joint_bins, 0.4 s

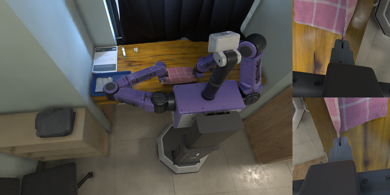R joints 162 -10 34 132 -31 -23 -15, 375 -74 111, 26 -3 -97, 97 0 26, 2. L joints 85 74 90 144 -80 -87 6, 374 176 112, 25 -18 -95, -97 -1 -25, 2. Torso joints 670. Base. Camera -342 318 1179, 47 0 -88, -8 -100 -4

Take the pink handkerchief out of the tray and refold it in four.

99 155 124 103 143 84 112 0 135 109 128 96 167 114 116 0 128 128 128 128
